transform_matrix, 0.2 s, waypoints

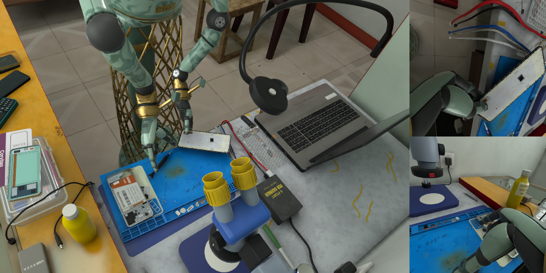R 412 -160 847, 48 31 -82, 54 -84 0, 60, tips 12 -10 103, 13 89 103, 5 36 62. L 332 -34 779, 84 -53 3, -14 -16 98, 0, tips 13 -35 104, 17 -45 105, 3 -44 104. Camera 798 -366 1534, -45 40 -80, 54 83 11
right matrix: 0.688 0.543 0.481 0.412 0.445 -0.840 0.311 -0.160 0.573 0.000 -0.820 0.847; gripper: 0.060; thumb: 0.012 -0.010 0.103; index: 0.013 0.089 0.103; middle: 0.005 0.036 0.062
left matrix: 0.516 -0.140 0.845 0.332 0.830 -0.160 -0.534 -0.034 0.210 0.977 0.033 0.779; gripper: 0.000; thumb: 0.013 -0.035 0.104; index: 0.017 -0.045 0.105; middle: 0.003 -0.044 0.104

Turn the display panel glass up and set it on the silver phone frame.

right matrix: 0.689 0.543 0.481 0.412 0.446 -0.840 0.310 -0.160 0.572 0.001 -0.820 0.846; gripper: 0.061; thumb: 0.012 -0.010 0.104; middle: 0.005 0.036 0.063
left matrix: 0.506 -0.180 0.843 0.332 0.822 -0.194 -0.535 -0.035 0.260 0.964 0.050 0.794; thumb: 0.017 -0.065 0.086; index: 0.016 -0.024 0.094; middle: 0.004 -0.036 0.099
